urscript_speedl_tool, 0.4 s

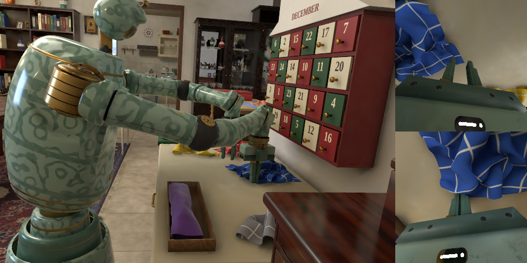R 214 356 915, -1 100 -1, 96 1 27, 2. L 136 320 1050, 0 100 -1, -93 0 36, 26. Base. Camera 1118, 1 21 98, 100 -6 0

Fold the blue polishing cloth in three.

speedl(in_tool([0.000, 0.000, 0.000, 0.00, 0.00, 0.00]), a=5) # right
rq_move(248) # right
speedl(in_tool([0.003, -0.002, 0.000, -0.01, 0.01, 0.55]), a=5) # left
rq_move(195) # left
set_base([0.000, 0.000, 0.000])
